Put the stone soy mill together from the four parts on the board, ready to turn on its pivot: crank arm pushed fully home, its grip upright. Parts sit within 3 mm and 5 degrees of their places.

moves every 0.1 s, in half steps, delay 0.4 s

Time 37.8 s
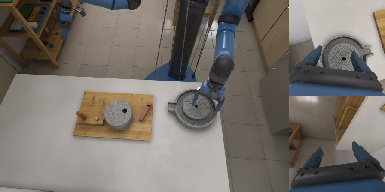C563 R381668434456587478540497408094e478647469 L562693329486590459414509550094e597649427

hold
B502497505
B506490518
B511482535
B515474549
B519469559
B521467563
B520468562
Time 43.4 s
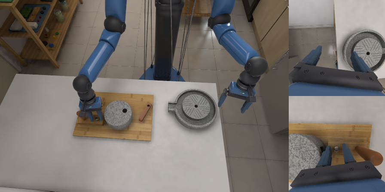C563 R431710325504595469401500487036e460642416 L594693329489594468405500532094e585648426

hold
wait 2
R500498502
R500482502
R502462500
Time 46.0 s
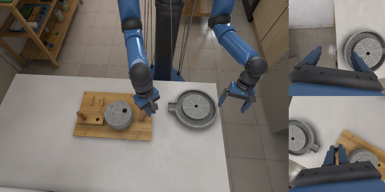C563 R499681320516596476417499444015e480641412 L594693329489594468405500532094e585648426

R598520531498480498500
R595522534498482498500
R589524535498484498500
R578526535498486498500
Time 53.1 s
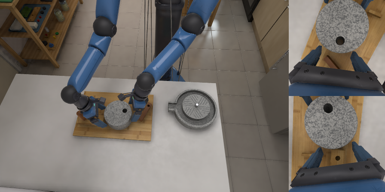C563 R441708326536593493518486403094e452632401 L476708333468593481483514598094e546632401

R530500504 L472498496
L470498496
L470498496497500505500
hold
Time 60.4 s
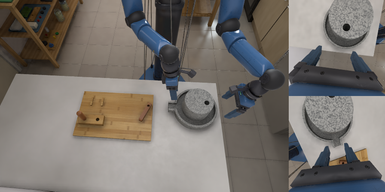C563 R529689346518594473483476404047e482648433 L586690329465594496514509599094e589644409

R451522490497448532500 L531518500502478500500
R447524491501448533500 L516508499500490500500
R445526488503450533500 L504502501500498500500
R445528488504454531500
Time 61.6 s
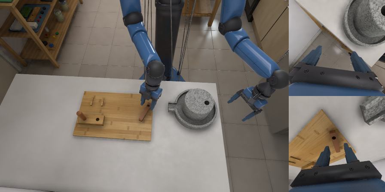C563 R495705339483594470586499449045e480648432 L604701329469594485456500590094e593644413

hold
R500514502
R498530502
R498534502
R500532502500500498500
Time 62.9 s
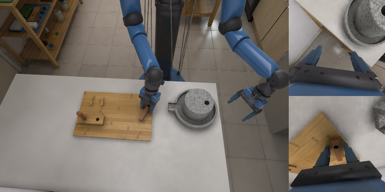C563 R494716339483594470587500450045e480648432 L604701329469594485456500590094e593644413

R500498500500500500460
R500500500500500500460
hold
R500500500500500500460
R500498500500500500471
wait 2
R500490502500498500500
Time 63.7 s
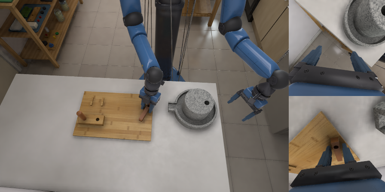C563 R494716339483594470587500450028e480648432 L604701329469594485456500590094e593644413

R502470502502492500500
R509456506506474501500
R518452512512448501500
R527456518515426499500
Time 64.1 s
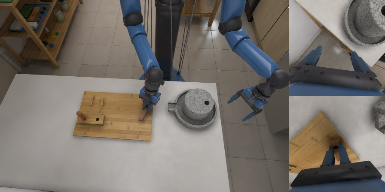C563 R494715339483594470587500450019e480648432 L604701329469594485456500590094e593644413

R538462522513414499500
R544470524511408498500
R546474526507406495500
R546478526502408492500
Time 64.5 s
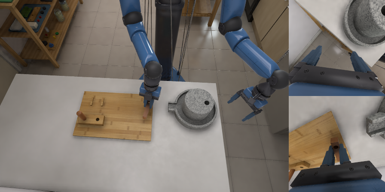C563 R497706341492596473597502478019e479648434 L604701329469594485456500590094e593644412

R550482525498408491500
R550486523494414491500
R549490521490426490500
R542496513491442492500
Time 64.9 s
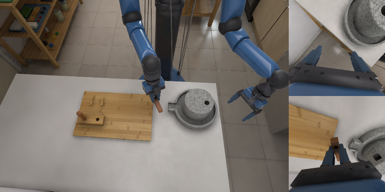C563 R507699347512597480589499546019e478648435 L604701329469594485456500590094e593644412

R536500505493462494500
R524502501496480497500
R510502500498492500500
hold
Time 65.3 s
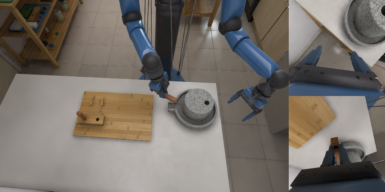C563 R518697351529595487546499589019e478648435 L604701329469594485456500590094e593644412

hold
hold
hold
R507498497
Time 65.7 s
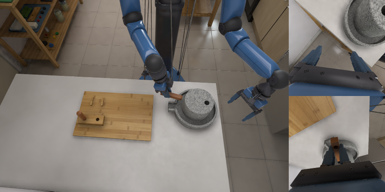C563 R522697352532594489533500594019e479648434 L604701329469594485456500590094e593644413

R515498495500500498500
R518500494
R518500494
R522500492
R526500491
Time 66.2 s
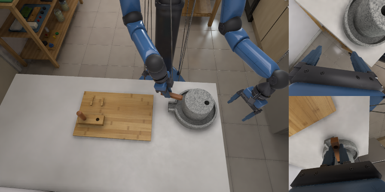C563 R523697351532594489533500594019e479648434 L604701329469594485456500590094e593644413

R529498490
R526498491
R522498492
R518498494
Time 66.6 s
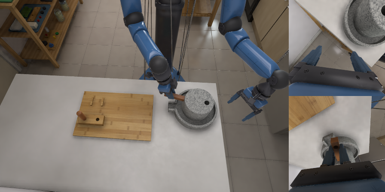C563 R528697350533594489533500594019e481648431 L604701329469594485456500590094e593644413

R509500498
hold
hold
hold
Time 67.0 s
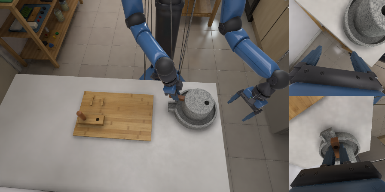C563 R533697348532594489533500594019e483647428 L604701329469594485456500590094e593644413

R507500497500500500537
hold
hold
hold
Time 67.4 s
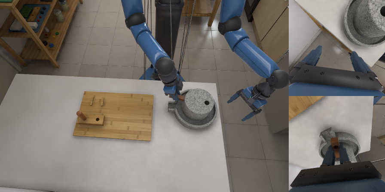C563 R533697348532594489533500594019e483646428 L603700329469594485456500590094e593644412

hold
hold
hold
hold
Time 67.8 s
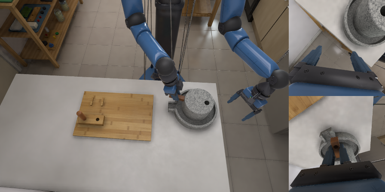C563 R533697348532594489533500594027e483646427 L604700329469594485456500590094e593644412

hold
R496498501
R498486502
R500468502
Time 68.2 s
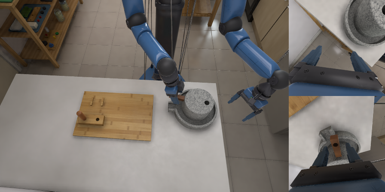C563 R534697347532594489533500594056e484646427 L604701329469594485456500590094e593644413

R482456498498498502500
R453454492497492505500
R425462488494486509500
R407474484491482512500
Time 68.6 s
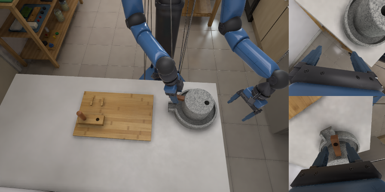C563 R534695348532594489533500594056e483646427 L604701329469594485456500590094e593644413

R397484482493478515500
R395490482492476519500
R397494482490474520500
R399498483492472521500
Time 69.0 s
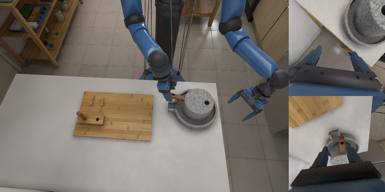C563 R521686345529595487526505597056e482647427 L604701329469594485456500590094e593644413

R403500484493472521500
R405500484494472519500
R407502484494470519500
R409502485493470521500
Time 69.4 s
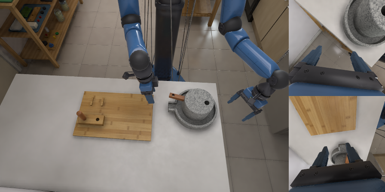C563 R501684342520597485509513599056e478647427 L604701329469594485456500590094e593644412

R409502485495472522500
R409502485495472522500
R409502485495472522500
R407504484497472522500
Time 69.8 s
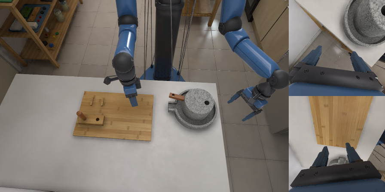C563 R478684338508598483481518597056e474646425 L604701329469594485456500590094e593644413

R403504484500472520500
R399504483500472520500
R395506482500474520500
R395508482500476520500
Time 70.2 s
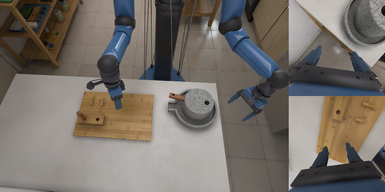C563 R457685335496598481458516589056e471646423 L604701329469594485456500590094e593644413

R403508484500478518500
R413508486501482516500
R431510489502488511500
R451512492
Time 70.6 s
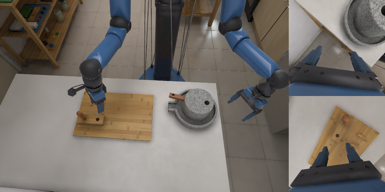C563 R437686331487597479440509580056e466644419 L604701329469594485456500590094e593644413

R473510494500500502500
R490504498
hold
hold
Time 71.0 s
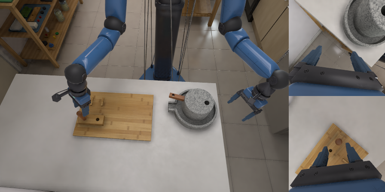C563 R417688328479595478429500570056e460641414 L604701329469594485456500590094e593644413

hold
hold
R497518495
R493536492
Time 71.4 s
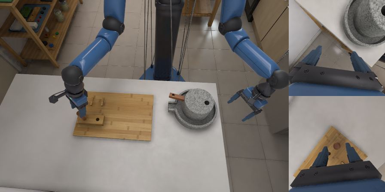C563 R414689327479595478429500570056e458641413 L604701329469594485456500590094e593644413

R491544492
R491544492
R495536495500500502500
R498526500
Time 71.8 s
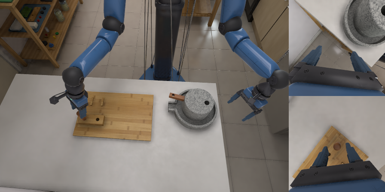C563 R414692327479595478429500570056e458640413 L604701329469594485456500590094e593644413

R500514500
hold
hold
R500498502500500500460
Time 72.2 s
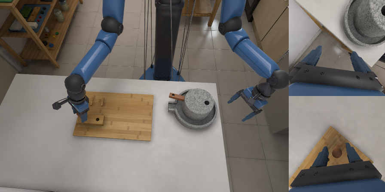C563 R412701325478595478429500571056e457639411 L604701329469594485456500590094e593644413

R500498502500500500460
R500500500500500500460
R502500500500500500460
R502500500500500500465
hold
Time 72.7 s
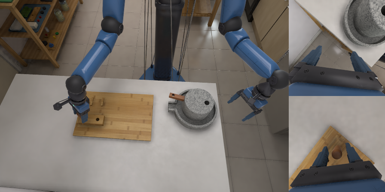C563 R412702325478595478429500571056e457639411 L604701329469594485456500590094e593644413

R500496500
R500480500
R502464500
R515452505500498500500
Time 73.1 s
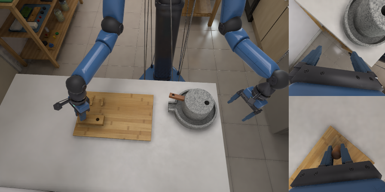C563 R413702325478595478429500571026e457639411 L604701329469594485456500590094e593644413

R536446512500494500500
R564450518500488498500
R587460524502482498500
R599468527502478498500
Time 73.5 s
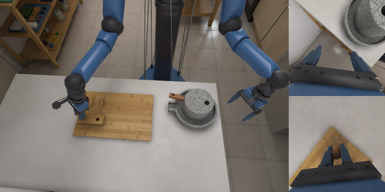C563 R413699325478595478429500571026e458640411 L604701329469594485456500590094e593644413

R601472527502474498500
R601476527502474498500
R602480528502472498500
R604484528502472498500
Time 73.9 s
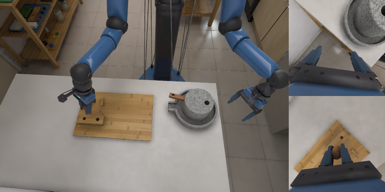C563 R426688329480595476423500564026e463643418 L604701329469594485456500590094e593644412

R605484526503472496500
R605486526502470498500
R606486529500470498500
R607486527498470498500
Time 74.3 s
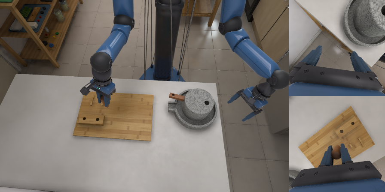C563 R448682335485596474412499547026e470647426 L604701329469594485456500590094e593644412

R605488526498470498500
R605490526500472498500
R605492526500472500500
R607492525498474500500
